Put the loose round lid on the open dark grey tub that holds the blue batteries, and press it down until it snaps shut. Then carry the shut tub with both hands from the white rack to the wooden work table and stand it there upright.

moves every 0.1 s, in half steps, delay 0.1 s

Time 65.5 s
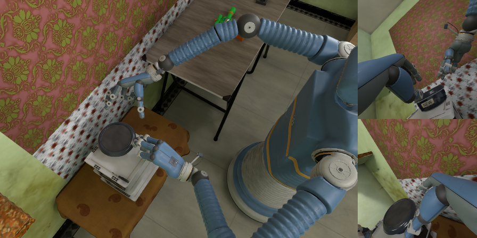C561 R437784422477558422403496525154t527482696i542661701m511668700r482565607e584708489 L462784371416539538536592485034t526455699i542395700m512395700r482436606e560736248

R509510535496500499500
R507504521
hold
R505498504 L502496501
hold
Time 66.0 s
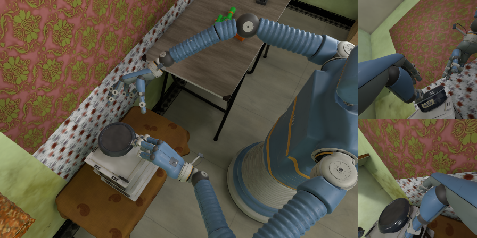C561 R438786428478556420403497525154t527482696i542661701m511668700r482565607e584709491 L462784371416539538536592485034t526455699i542395700m512395700r482436606e560736248

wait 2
L502490497500500497500t500503500i500497500m499497500
R504498498 L502484494501502493500t500512500i500489500m499489500
R504502495 L502470484504504485500t500520500i500481500m500481500
R503504492 L500458477508508481500t500525499i500476500m500478500
R502508491 L492452468511510473500t500526499i500474500m500476500
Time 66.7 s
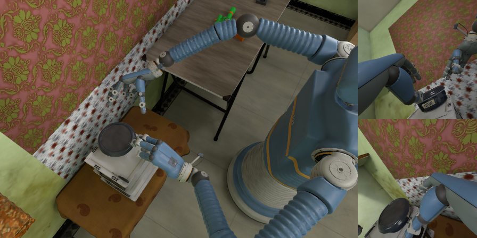C561 R438787427478556420403497525154t527482696i542661701m511668700r482565607e584710490 L462781369420544541542590486071t526474698i542376700m511376700r482436606e564733244

R501508488 L483454464511512466500t500526500i500474500m500474500
R499510484500502500500 L465466460515514461500t501521501i500474500m500473500
R500514480 L451478459515514461500t501523499i499479500m500473499
R498518476 L438492459516514459500t500518498i499487499m500481499
R498520473 L429498460516514459500t500513498i499495500
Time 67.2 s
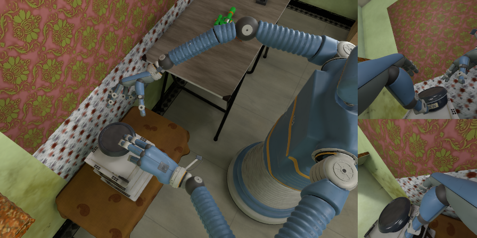C561 R437789424478556420403497525154t527482696i542661701m511668700r482565607e583712487 L456776363437558551562578489144t527508698i542339700m511338700r482436606e573725236

R496520469 L427502461516514459500i500494499
R496520469 L427502461515512461500
R497520465 L427504461513512460500
R497520465 L425504460513510460500
R497518465498502499500 L424506461513510460500
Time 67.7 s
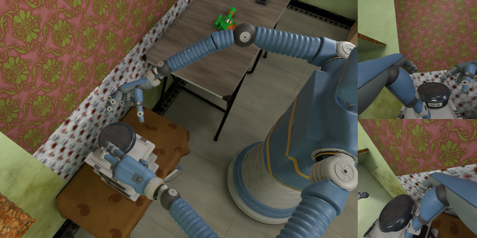C561 R435794417478556420403498525154t527482696i542661701m511668700r482565607e581718481 L442778356464567565581557487154t527517696i542333699m511332699r482436606e570724238

R497516465 L425510462513508460500
R498516470 L430516473514508463500
R501514473500500500500 L434524484514508463500
R500512477 L442534503514510463500
R502508478 L450540519514510463500
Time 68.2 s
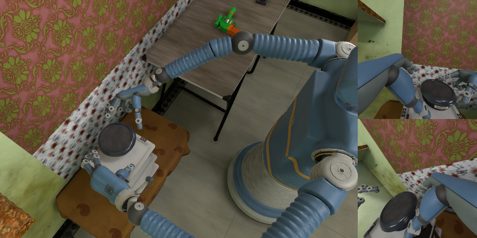C561 R433798409478556420403499526154t527482696i542661701m511668700r482565607e579722474 L427783350495566575594528481154t527517696i541334699m511332699r482436606e559731250

R503508480 L459548534514508463500
R503508482 L464552546513508464500
R505506486 L477556556510506470500
R506504489 L487554563507504478500
R505502494 L499550563504502485500
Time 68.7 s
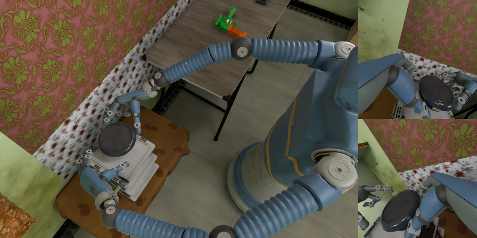C561 R431801405478556420403499525154t527482696i542661701m511668700r482565607e579725470 L421792358517558580597506475154t527517696i541334699m511332699r482436606e544739274

R506500492 L509540557
R509502492 L512530547
R509502492 L512522537
L510512526
R510500500 L508508519
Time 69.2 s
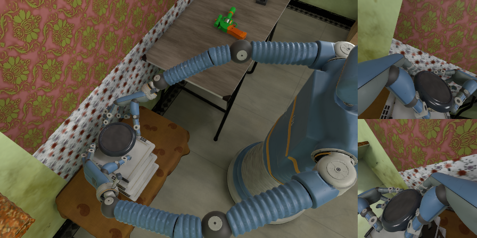C561 R431801403478556420403499525154t527482696i542661701m511668700r482565607e578727467 L422801368520556581597502474154t527517696i541334699m511332699r482436606e542742279

R510500503 L507504511
L505500506
hold
hold
hold
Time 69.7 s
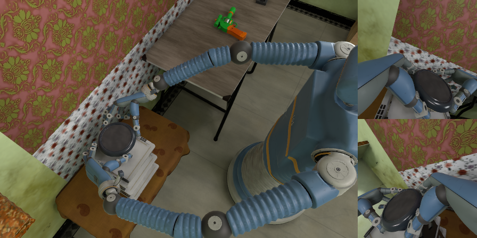C561 R431802403478556420403499526154t527482696i542661701m511668700r482565607e578727467 L422802370520556581597502475154t527517696i541334699m511332699r482436606e542742279

Rt500509502i500500499m500495500 Lt499489502i500505501m500506500
Rt500516502i500493499m500488500 Lt499482502i500512501m500513500
Ri500496499 Li500511500m500513500
Rt500498501i500507498m500489500 Lt500502500i501495498m500513500
Rm500489500 Lm500513500
Rm500489500 Lm500512500
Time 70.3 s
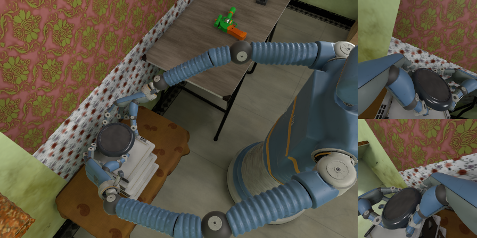C561 R431802403478556420403499525143t526490698i542665699m511651700r482565607e578727467 L422802370520556581597502475140t526509698i542336699m511351699r482436606e542742279

Rm500488500 Lm500512500
Rm500488500 L504494501m500512500
Rm500488500 Lm500512500
Rm500488500 Lm500512500
Rm500488500 Lt500499500i500504501m500499500
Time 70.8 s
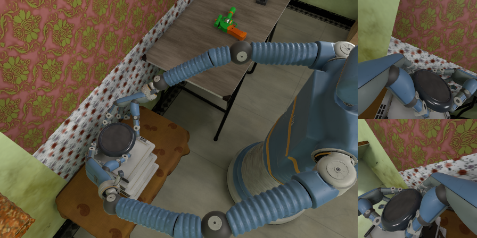C561 R431802403478556420403499525137t526486697i542665699m511632700r482565607e578727467 L422802370520556581597502475132t526511698i542335699m511370699r482436606e542742279

Rt500505501i500498500m500500499 Lt500495501i500506502m500498500r500500499
Rt500510502i500496501m500502499r500500497 Lt500491502i499507502m500499500r500500495
Rt500513502i500495501m500501499r500500495 Lt501490502i499505501
Rt500508501i500497501r500500495 Lm500503500r500500495
Rt500503500r500500495 Lt501493501i500504500r500500495
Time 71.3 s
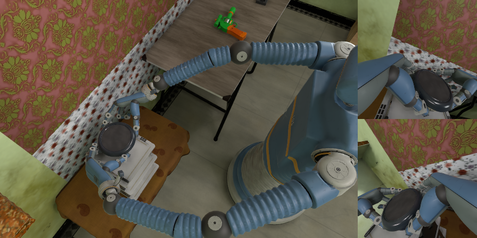C561 R431802403478556420403499525126t526494699i541661700m511631699r482565603e578727467 L422802370520556581597502475125t526506699i541340700m511369699r482436602e542742279

Rm500496500r500500495 Li500504501m500503499
Rr500501495 Lt500493501i500504501m500504499r500499496
Rt501503501 Li500504501r500499496
Rt501504501i500499500r500502498 Lr500499496
Rt501505501i500498500m500497500r500502498 Lr500499496
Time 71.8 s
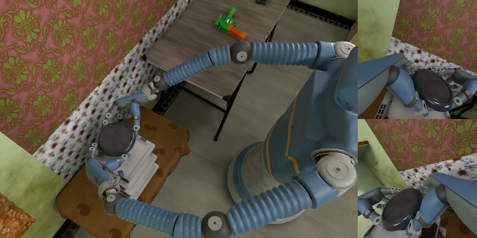C561 R431802403478556420403498526124t526494699i541659701m511630699r482566596e578727467 L422802370520556580597502475124t526506699i541342700m511370699r482434594e542742279

Rt501505501r500501498 Lr500499497
Rm500496499r500501498 Lr500498498
R512492504t501506501e497526488 L506490502
R510488503t501507501i500499500m500495499r500501498e501522488 L506486502m500503500r499498499
R510476503i500498500r500501498e499514492 L506474502
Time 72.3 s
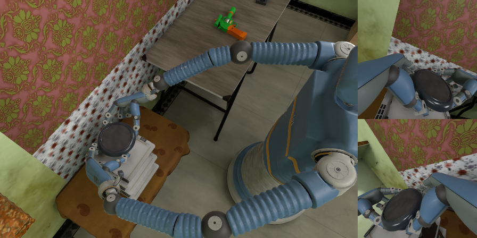C561 R431802403478556420403498525123t526495699i541658701m511630699r482568593e578727468 L422802370520556580597502475124t525506699i541342700m511370699r482432591e542742279

R510464503r500501498 L505462504
R512450507t501507501r500500498 L508446506
R517438511m500494499 L510436510
R524432524 L520430523
R535428540500502500500 L531426539
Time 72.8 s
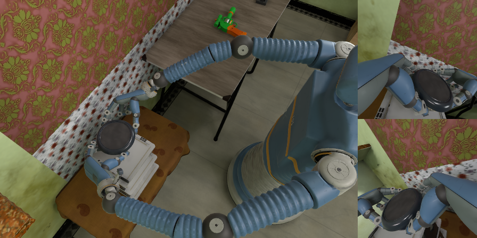C561 R432792404477556420404498526122t526496699i541657700m511630699r482568590e579717472 L423792371519556581597502475124t525505699i541342700m511370699r481431590e543736275

R552440560 L546434561500504500500
R568456578500502500500e530450605 L562452581
R579476591498502499500e540472625 L573470595500506500500
R585490599498502499500 L578486601
R588496599 L580492603500506500500
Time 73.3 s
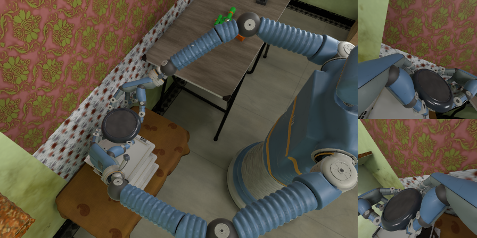C561 R442783417474557422404498529121t526496699i541657701m511629699r482568590e588705499 L433784384521556580596502473123t524505699i541341700m511370699r481431590e545727270

R589500597497500500500t502507501m500496500 L582494604t503493501i500504501
R589504594496500499500t502503500i500501500m500499500r500500501 L582496604500506500500
R589504594496500499500t501503500r500499503 L582496604
R589506594r500498505 L582496604501508498500e481492538
R589506594497500498500t501504501i500499500 L580496605e481490544
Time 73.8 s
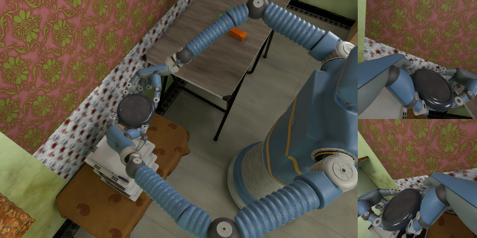C561 R459782438471557423406497533120t526496698i541658701m510627699r482568592e604710529 L449783405522556580596503472123t526504699i541341700m511370699r481431590e545721272

R589506594 L579496604498508499500i500506501m500504500e479484550
R590510593497500498500m501498500r500500502 L580498603
R589506591498500499500 L580496603500506500500
R589502591498500499500 L579494604500506500500
R589504591498500499500 L582498604500508500500t501492501
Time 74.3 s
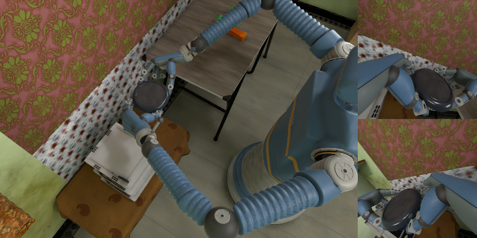C561 R479782462469556423407497536120t526497699i541657700m511628699r482567597e624712548 L467783429525556579595502468123t526505699i541342700m510371700r481431590e541714280

R589504591 L579496604
R589504591498500499500 L579496604498506499500
R587504590498500499500 L579496604498506499500
R587504590498500499500 L579494604500506500500
R587504590498500499500t500503500e567450521 L580496603500506500500
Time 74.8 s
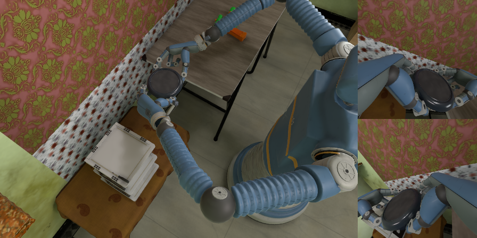C561 R496782483467556424408497538119t527497699i541657700m511628699r482567597e645710560 L483784451528556578594502465122t525505698i541342700m510371700r481431590e538705296

R585502589498500499500e565450517 L580496603500506500500
R585502589500500497500e563450513 L579496604
R585502589500500497500e559450508 L577496603500506500500
R585502589500500497500e559450505 L577496603
R585502589500500497500e558456504 L577496603500506500500
